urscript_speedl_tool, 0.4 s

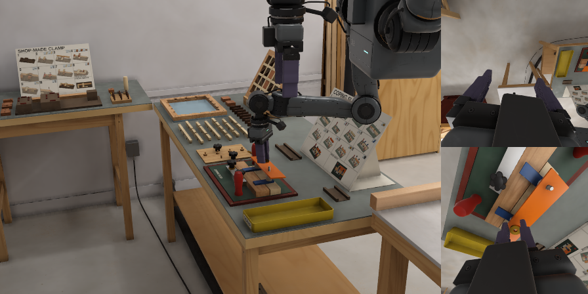R 134 763 1832, 8 100 -3, 47 -1 88, 25. L 124 290 1079, 0 100 0, -4 0 100, 94. Base. Camera 883, -1 36 93, 100 2 0

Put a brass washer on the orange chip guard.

speedl(in_tool([-0.002, -0.002, 0.005, -0.02, 0.01, 0.00]), a=5) # right
rq_move(254) # right
speedl(in_tool([0.000, 0.000, 0.000, 0.00, 0.00, 0.00]), a=5) # left
rq_move(0) # left
set_base([0.000, 0.000, 0.000])
